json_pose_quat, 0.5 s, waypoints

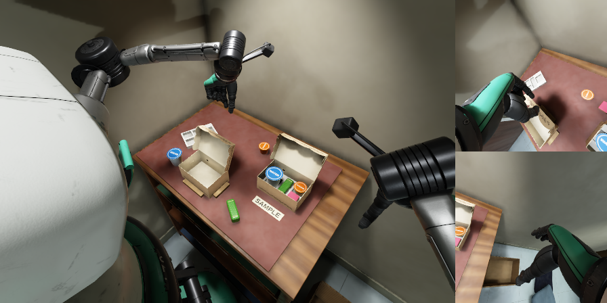R 509 -81 295, 0 0 -100, 100 0 0, 96, tips 15 -12 123, 21 106 124, 4 106 125, -13 107 122, -28 104 102. L 413 381 274, 0 -9 -100, -1 -100 9, 10, tips 15 -28 124, 16 -61 125, 6 -44 74, -10 -40 66, -21 -39 59. Base. Camera 180 -144 687, 26 63 -73, 89 -45 -7
{"right": {"position": [0.509, -0.081, 0.295], "rotation": [0.000, -0.707, -0.707, 0.000], "gripper": 0.096, "thumb": [0.015, -0.012, 0.123], "index": [0.021, 0.106, 0.124], "middle": [0.004, 0.106, 0.125], "ring": [-0.013, 0.107, 0.122], "little": [-0.028, 0.104, 0.102]}, "left": {"position": [0.413, 0.381, 0.274], "rotation": [0.045, 0.999, -0.008, -0.002], "gripper": 0.010, "thumb": [0.015, -0.028, 0.124], "index": [0.016, -0.061, 0.125], "middle": [0.006, -0.044, 0.074], "ring": [-0.010, -0.040, 0.066], "little": [-0.021, -0.039, 0.059]}, "base": [0.000, 0.000, 0.000]}

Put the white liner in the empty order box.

{"right": {"position": [0.510, -0.080, 0.296]}, "left": {"position": [0.398, 0.476, 0.205], "rotation": [0.058, 0.941, 0.333, -0.027], "gripper": 0.009, "thumb": [0.015, -0.029, 0.125], "index": [0.015, -0.064, 0.126], "middle": [0.006, -0.044, 0.073], "ring": [-0.009, -0.040, 0.066], "little": [-0.021, -0.039, 0.060]}}
